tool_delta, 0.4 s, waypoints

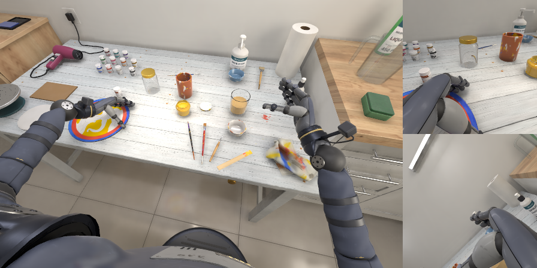R 222 346 399, -79 -7 61, 61 -13 78, 96, tips 15 -12 123, 21 106 124, 4 106 125, -13 107 122, -28 104 102. L -322 560 511, 59 80 3, -12 12 -99, 96, tips 15 13 123, 21 -106 124, 4 -106 125, -12 -107 122, -27 -103 103. Camera 578, 0 81 59, 100 0 0

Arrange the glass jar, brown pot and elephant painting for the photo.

R500500501 L465498476500500500500t498500500i500500501m500500500r498501501l500498499
